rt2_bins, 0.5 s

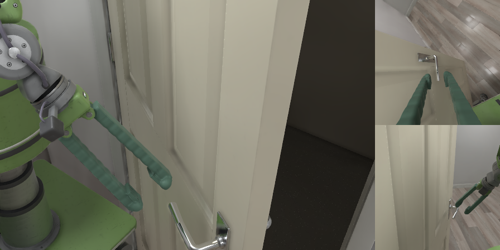R 25 -561 1101, 30 -47 -83, -74 43 -52, 42. Camera -345 -924 1657, 63 46 -63, 60 -80 0

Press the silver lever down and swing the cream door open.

1 128 128 128 128 128 128 178
